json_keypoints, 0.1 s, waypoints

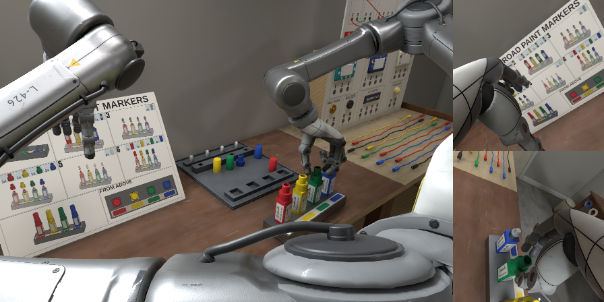R 473 -263 129, 0 1 -100, -48 -88 -1, 34, tips 15 26 134, 25 76 135, 7 76 135, -11 43 71. L 635 228 274, 0 0 -100, -100 0 0, 104, tips 9 10 133, 25 -112 135, 7 -113 135, -11 -113 131. Base. Camera 41 371 530, 70 -56 -44, -61 -79 3
{"right": {"points": [473.0, -264.8, 249.2, 485.6, -239.6, 129.5, 460.1, -286.7, 128.9], "thumb": [14.5, 25.9, 134.0], "index": [25.4, 75.7, 135.4], "middle": [7.1, 75.7, 135.1], "ring": [-10.6, 43.4, 70.9]}, "left": {"points": [634.9, 228.2, 394.3, 572.8, 228.2, 274.5, 696.5, 228.2, 274.2], "thumb": [8.8, 9.9, 133.1], "index": [24.9, -112.5, 134.8], "middle": [6.5, -112.6, 135.3], "ring": [-11.4, -113.3, 131.3]}, "base": [0.0, 0.0, 0.000]}

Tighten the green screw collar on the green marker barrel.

{"right": {"points": [473.1, -264.2, 249.0, 474.0, -237.0, 129.1, 471.9, -290.2, 128.9], "thumb": [14.1, 26.4, 134.0], "middle": [7.1, 75.6, 135.1], "ring": [-10.6, 43.3, 70.3]}, "left": {"points": [635.5, 227.3, 394.0, 573.5, 227.3, 274.0, 697.2, 227.3, 273.9]}, "base": [0.3, 0.5, 0.000]}
